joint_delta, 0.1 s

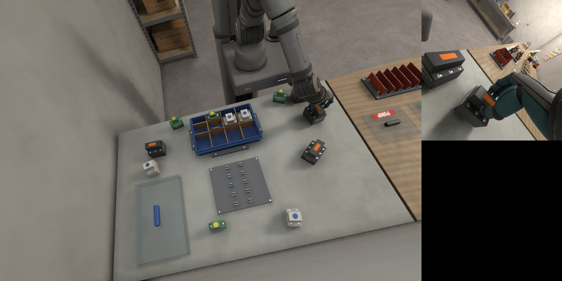R joints 6 23 20 120 44 45 -120, 371 179 77, 0 0 -100, -15 99 0, 23, tips 13 21 104, 18 56 105, 3 57 106. Torso joints 536. Base. Camera 781 -211 773, -48 -5 -87, 19 97 -17

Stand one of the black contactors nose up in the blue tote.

R502430498490482566555485t502520494i499488496m500494498
